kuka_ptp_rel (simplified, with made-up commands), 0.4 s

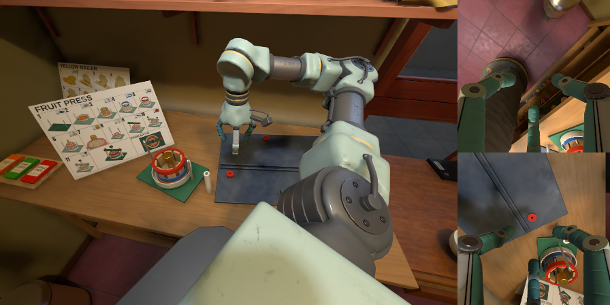R joints 111 81 -96 131 -121 122 119, 325 -380 214, 1 -1 -100, 35 94 -1, 64, tips 0 -40 147, 34 20 146, -35 20 147. L joints 95 54 -82 106 -128 126 19, 472 294 219, 0 0 -100, 98 18 0, 60, tips 0 38 147, 33 -19 147, -33 -19 146. Torso joints 370. Base. Head -49 46. Camera 77 -62 586, 45 -52 -72, -76 -65 0

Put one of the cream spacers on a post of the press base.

R: PTP_REL {A1 0.15, A2 -9.93, A3 -4.59, A4 0.32, A5 4.98, A6 -9.89, A7 -2.88}
R: GRIP(64.1)
L: PTP_REL {A1 0.48, A2 -0.05, A3 -0.03, A4 -0.02, A5 0.09, A6 0.41, A7 -0.16}
L: GRIP(60.3)
SET_torso({t1 -3.1})
